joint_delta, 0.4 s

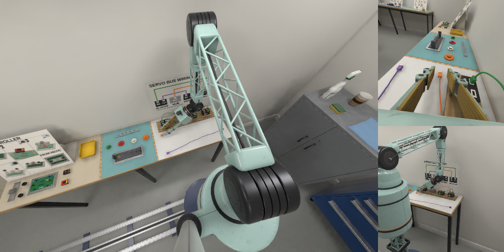R joints 5 74 114 81 55 -9, 609 222 62, -12 83 -55, 99 14 0, 44. Torso joints 355. Base. Head -17 58. Camera 46 189 968, 51 -16 -85, -30 -95 0

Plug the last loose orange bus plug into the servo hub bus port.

R494511494509500494487 B500500500
